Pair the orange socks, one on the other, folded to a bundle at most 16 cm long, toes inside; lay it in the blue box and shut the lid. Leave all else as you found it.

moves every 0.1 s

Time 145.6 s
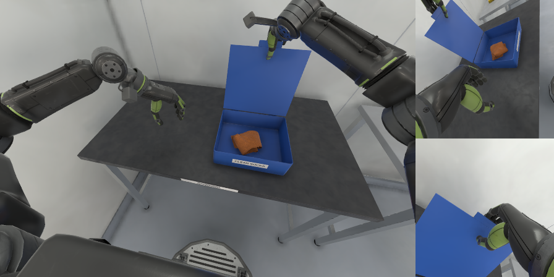C549 R554554397510590543519456588033t515523624i521571625m504570625r487569622l472572609e586540293 L468590347500600500411500455052t515487624i521420625m504420626r488419621l472417609e385557296 E511549

R493497465i500496500e521501489
R492496461t500499500i499500500m500501500l501500500e520497488
R492498458t500507499i500496500m500498500e520498487
R491501455t501515497i500492499m500496499l500499500e520501487
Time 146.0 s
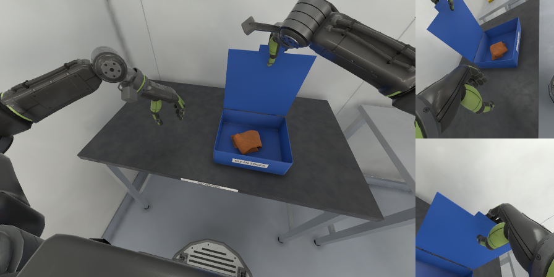C549 R550553380510590543519456588026t515527624i521567625m504568625r487568621l473572609e596540288 L467589347500600500411500455052t515487624i521420625m504420626r488419621l472417609e385557296 E511549

R490503452t502523493i500488497m500493498l500499500e518500488
R490510451t500496501i500502500m500501500l500498500e517502488
R491516450i500506501m500503501e515504489
R491522452
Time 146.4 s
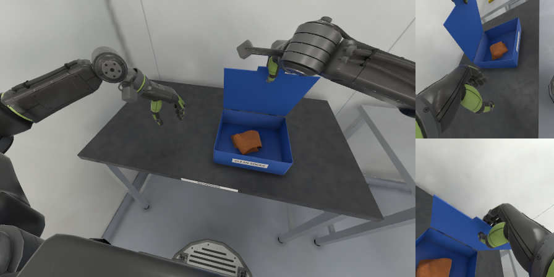C549 R545559359510590543519456588022t516530624i521566625m504567625r487568621l473570609e603541283 L468589348500600500411500455052t515487624i521420625m504420626r488419621l472417609e385557296 E511549

R491527454
R491533458499499501500 L501499499
R492537461
R494541465499500500500e503518499
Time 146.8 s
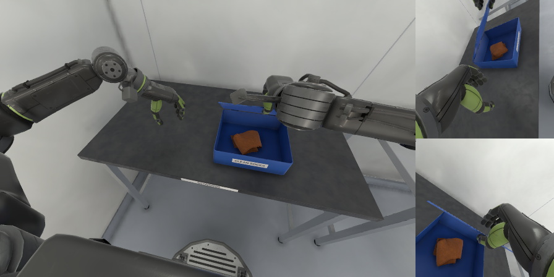C549 R541574342509590543519456588026t515526624i521567625m504567625r487568621l473570609e607548281 L468589348500600500411500455052t515487624i521420625m504420626r488419621l472417609e385557296 E511549

R494543469e501519501
R495546474e499523502 Le500499500
R496548478t499500500e498528501
R497544482e496526501
